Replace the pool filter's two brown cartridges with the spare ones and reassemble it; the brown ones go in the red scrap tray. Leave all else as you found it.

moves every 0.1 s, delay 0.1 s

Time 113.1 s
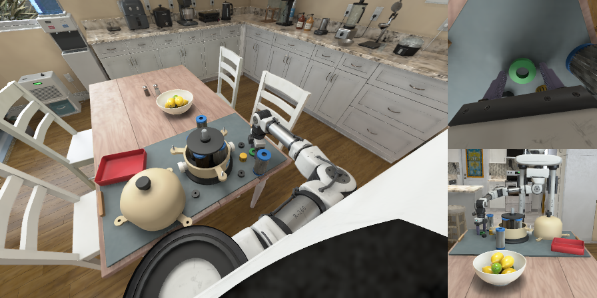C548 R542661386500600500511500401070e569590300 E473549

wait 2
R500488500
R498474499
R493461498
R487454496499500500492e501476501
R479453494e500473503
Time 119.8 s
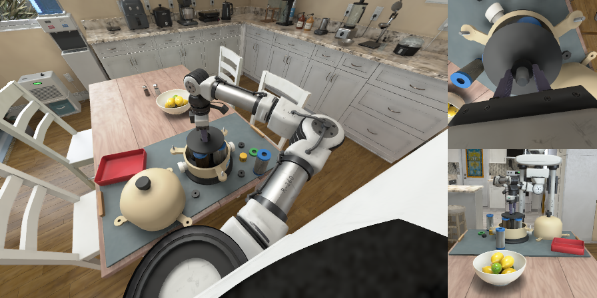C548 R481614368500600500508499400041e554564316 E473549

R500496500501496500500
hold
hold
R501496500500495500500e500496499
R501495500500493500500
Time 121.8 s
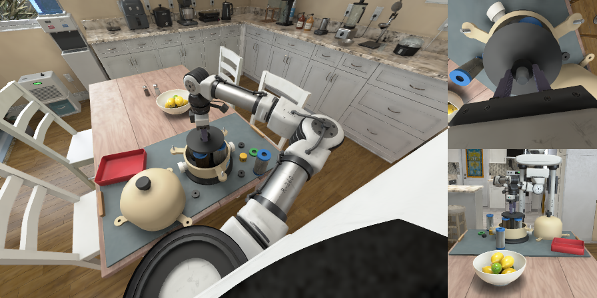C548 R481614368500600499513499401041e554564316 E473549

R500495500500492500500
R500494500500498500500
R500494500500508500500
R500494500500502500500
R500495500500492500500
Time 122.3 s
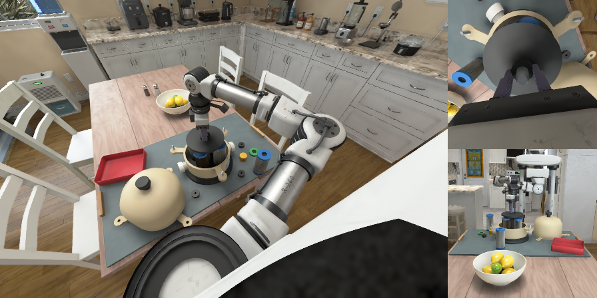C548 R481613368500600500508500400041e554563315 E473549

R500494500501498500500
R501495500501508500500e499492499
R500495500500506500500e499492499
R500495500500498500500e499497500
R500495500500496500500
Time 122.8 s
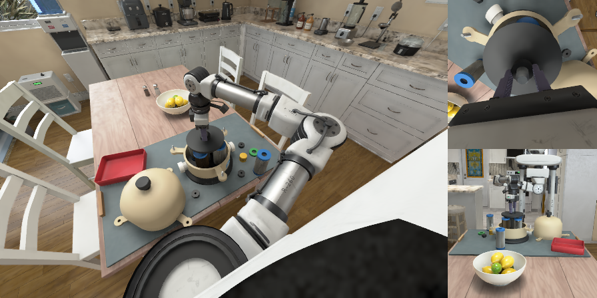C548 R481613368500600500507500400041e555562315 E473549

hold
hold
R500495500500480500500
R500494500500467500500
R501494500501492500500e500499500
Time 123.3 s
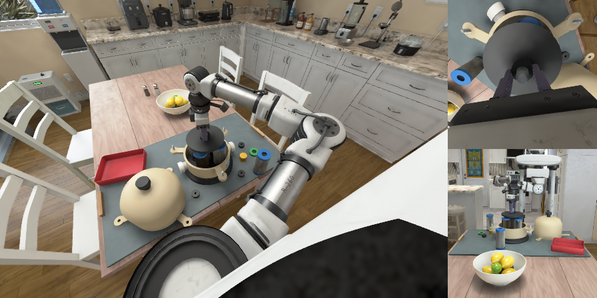C548 R481613368500600499521500402041e554563316 E473549

R501495500501526500500e499488498
R500494500500543500500e499487498
R500494500500540500500e499490498
R500495500500509500500e500496499
R500495500500474500500e500503501
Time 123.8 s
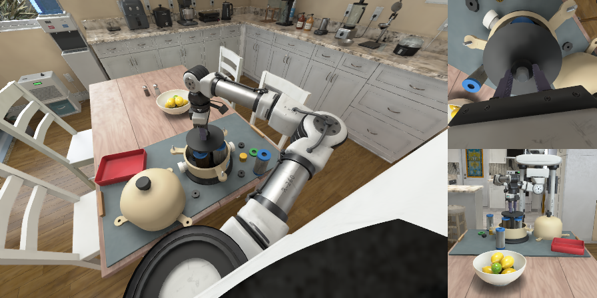C548 R481612368500600500488500401041e554561315 E473549

R500494500500457500500e500507502
R501495500500459500500e500505501
R501495500501491500500
R500495500501525500500
R500495500500543500500e499489498
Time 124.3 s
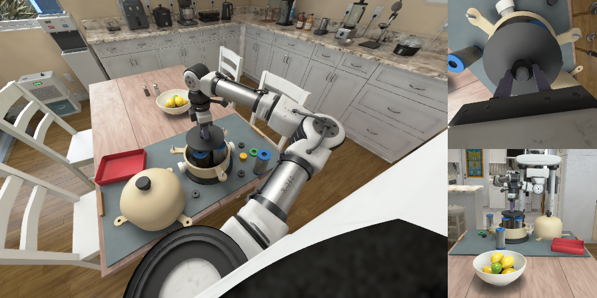C548 R481611368500600500531500405041e554563315 E473549

R500495500500541500500e499486497
R500495500500509500500
R500495500500474500500
R500494500500457500500e500507502
R501495500501459500500e500504501
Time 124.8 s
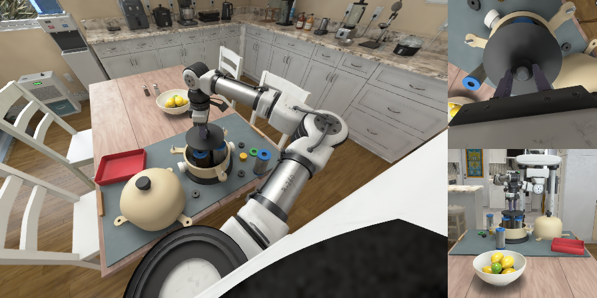C548 R481610368500600499503499400041e554561315 E473549

R501495500501491500500e499497500
R501495500500526500500e499492499
R500495500500543500500e499489498
R500495500500541500500e499490498
R500495500500509500500e500497499
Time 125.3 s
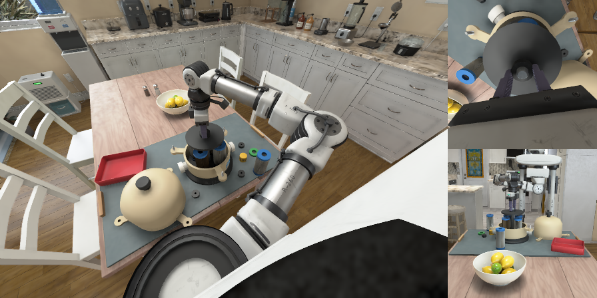C548 R481609368500600500501500400041e554560315 E473549

R500495500500474500500e500503501
R500494500500457500500e500506502
R500494500501459500500e500504501
R501495500501491500500
R501495500501526500500
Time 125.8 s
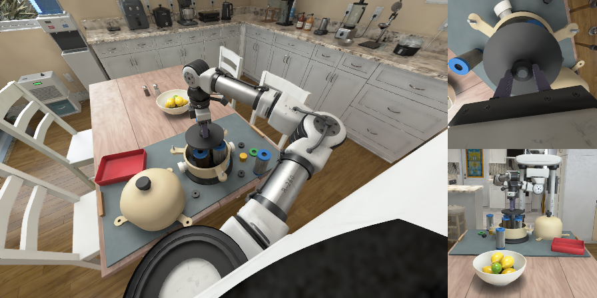C548 R481608368499600499534500406041e554562316 E473549

R500494500500544500500e499489498
R500495500500541500500e498487498
R500495500500509500500e499494499
R500495500500474500500e500503501
R500494500500457500500e500507502
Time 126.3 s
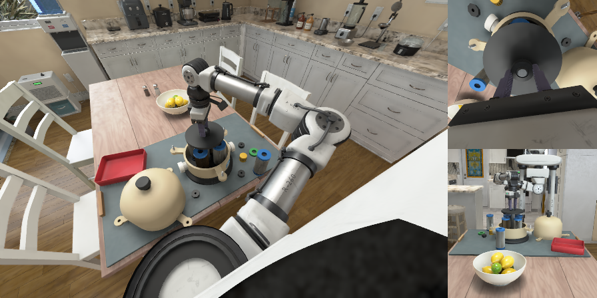C548 R481607368500600500490500401041e554559315 E473549

R500494500500460499500e500506502
R501495500501491499500e499500501
R500495500501526500500e500492498
R500494500500544501500e499487497
R500494500500541501500e499488497
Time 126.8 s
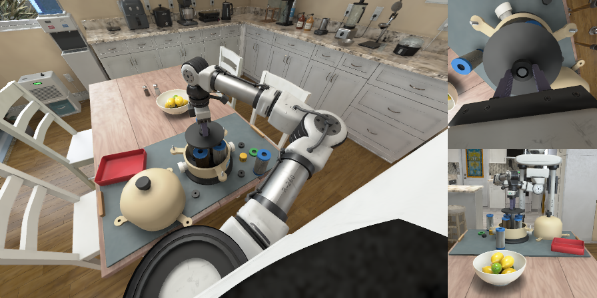C548 R481606368500600500519500402041e554560315 E473549

R500495500500509500500e500496499
R500495500500474500500e500504501
R500494500500457500500e500507502
R501494500500459500500
R500495500501491500500
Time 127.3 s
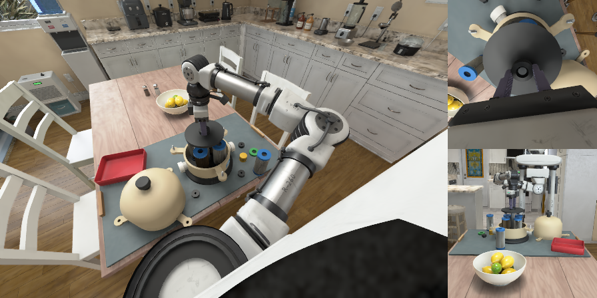C548 R481605368499600499520499402041e554559315 E473549

R500495500501526500500e499490498
R500494500501543500500e498484497
R500494500500541500500e499488497
R500495499500509500500e500497499
R500495499500474500500e500506502
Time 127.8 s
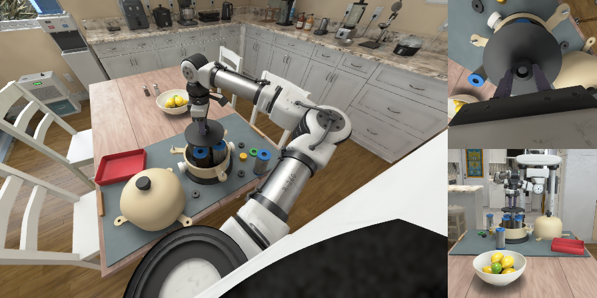C548 R481604368500600500487500401041e553557315 E473549

R500495500500457500500e500509503
R500496500500460500500e499507503
R501497500500492500500e500500500
R500497500500527500500
R500496500500544500500e499487497
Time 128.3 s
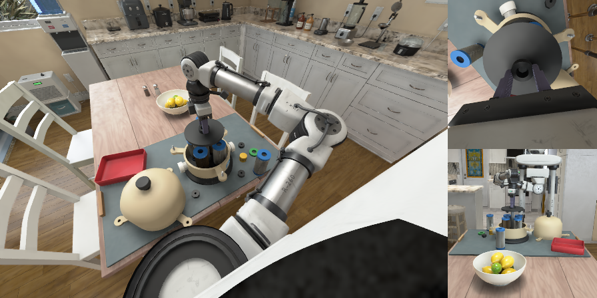C548 R481603368499600500532500405041e553560316 E473549

R500496500500540500500e499486496
R500497500501508500500e500495498
R500497500500476500500
R500497500500476500500
R500498500500490500500
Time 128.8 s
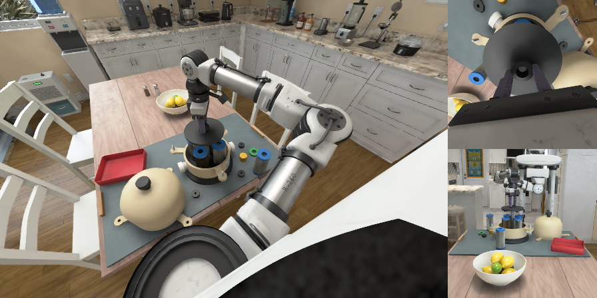C548 R481602368500600500502500400041e553557315 E473549

hold
hold
R500497500500481500500
R500495500500468499500e500503501
R500494500501492500500e500496499
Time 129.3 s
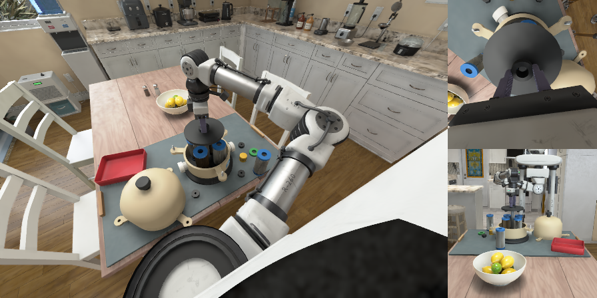C548 R481602368500600499522500402041e553559316 E473549

R500494500501527500500e500490497
R500495499500543500500e499488497
R500498499500540500500e500489496
R501499500500508500500
R500499500500476500500
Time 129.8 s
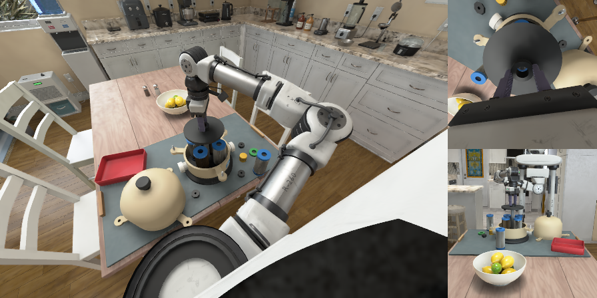C548 R481600368500600500486500401041e553555315 E473549

R500499500500476500500e500505502
R500499500500490500500
hold
hold
R500487500
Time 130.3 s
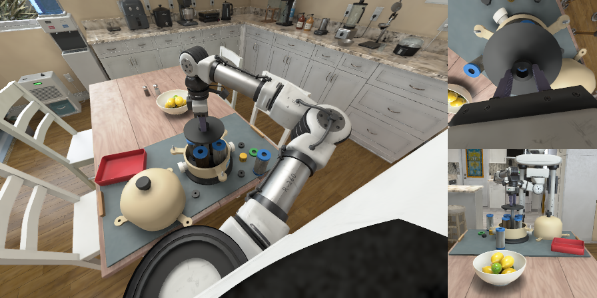C548 R481600368500600500511500401041e553557315 E473549

R497474501
R485468505e483482508
R472472510e472481515
R462489515e466490521
R456507518e464501524
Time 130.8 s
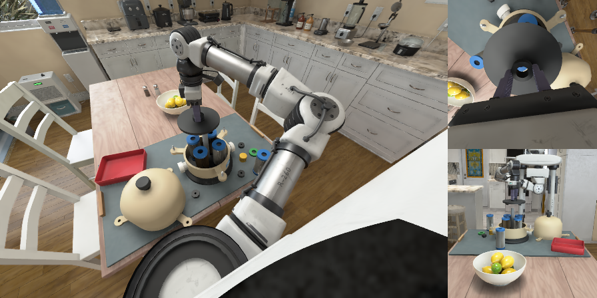C548 R475588370500600500511500401041e546550319 E473549

R454516518e462506525
R454519518e461507523
R454520518e460509521
R455521517e459510519
R456524517e460512516
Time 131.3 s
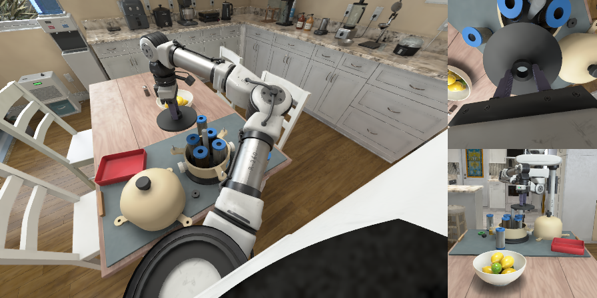C548 R451595380500600500511500401041e525553331 E473549

R458527517e460514514
R462533515e463517512
R467538513e469520509
R474543511e476523507
R479547509e480525506
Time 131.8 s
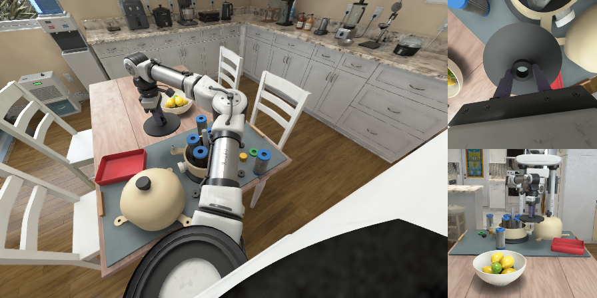C548 R429612388500600500511500401041e504561338 E473549

R485551506e487525504
R491552504e492527503
R496552502e496526502
R499550501e499525501
R500542500e499520500
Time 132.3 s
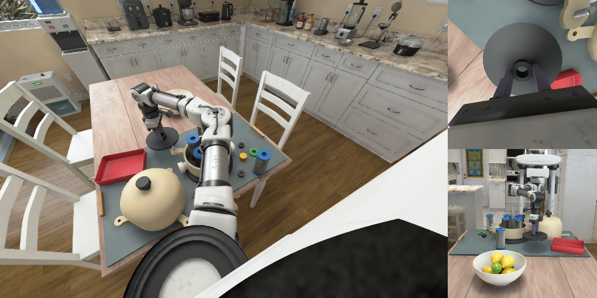C548 R422639391500600500511500401041e497575340 E473549

R500531500
R500521499
R500513500
R501506500
hold
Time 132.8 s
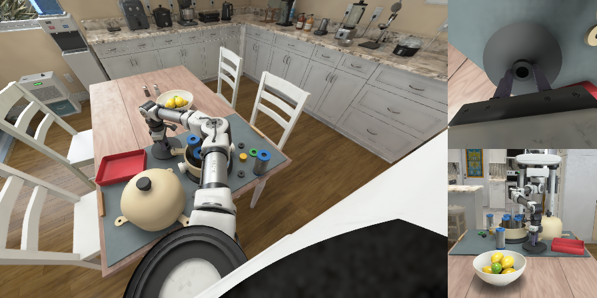C548 R421656391500600500511500401041e496584340 E473549

hold
hold
R500500500500500500521
hold
hold
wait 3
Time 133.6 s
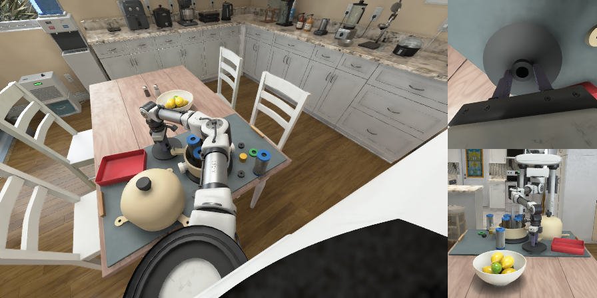C548 R422656391500600500511500401051e496584340 E473549

hold
hold
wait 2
R500487500
R502473500
R506461499500497500500
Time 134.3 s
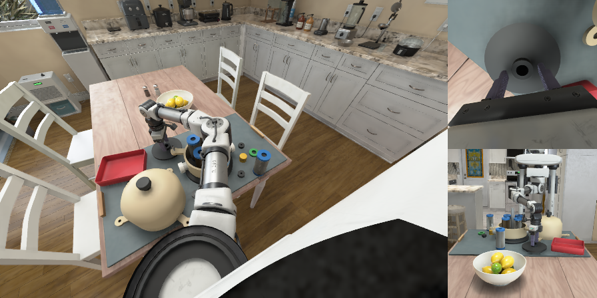C548 R422652391500600500511500401062e496584340 E473549

R512455498500494500517e514474499
R519453498500491500500e521473497
R526456496500489500500e526478496
R533462495499486500500e531481494
R537468495499483500500e533483492
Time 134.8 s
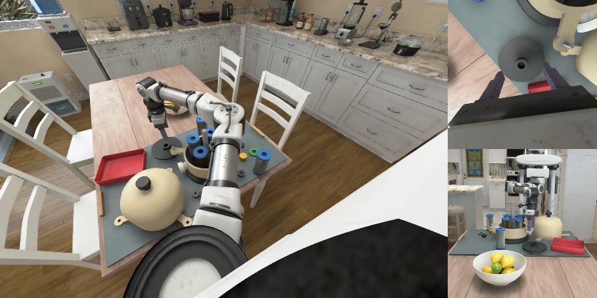C548 R432628389500600501526501403079e506571339 E473549

R539472495500482500500e535486490
R540476495500482499500e533488489
R540477495500482499500e532490488
R539477495499483499500e530491487
R539476495499483500500e529490486
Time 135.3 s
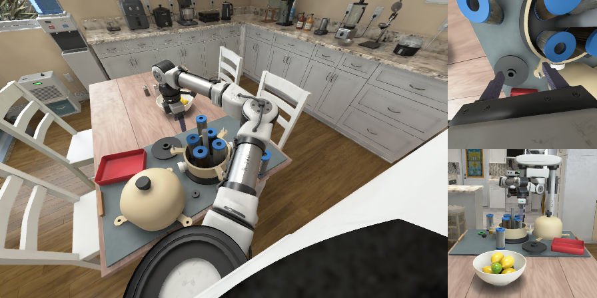C548 R453613387500600500557501418079e524563334 E473549

R539477495500482500500e528490485
R540478495500482500500
R539479495499482499500
R539487495500482499500
R538499495500483499500e525503484
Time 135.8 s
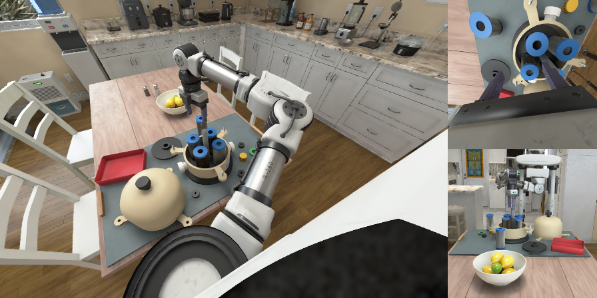C548 R474601384500600500581500441079e540559326 E473549

R529520497500487500500e522511487
R518538498499492500500e516520493
R508540499e510521497
R502531500500499500500e505516499
R500517500e502509500
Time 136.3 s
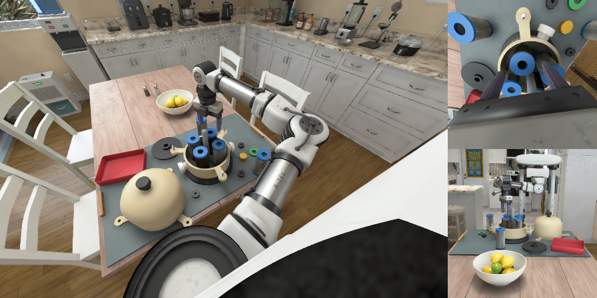C548 R485615383500600500590500456079e550566320 E473549

Re500501500
hold
hold
hold
hold
R500508500
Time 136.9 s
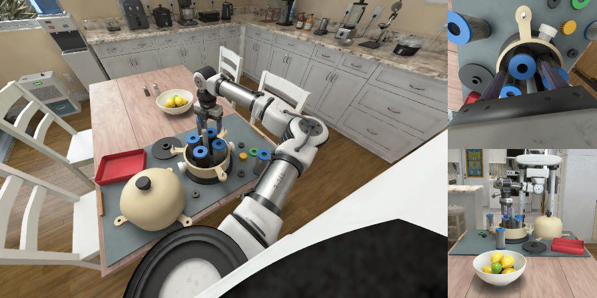C548 R485618383500600500590500456079e550568320 E473549

R500516500
R500520500
R499518500
R499511500
hold
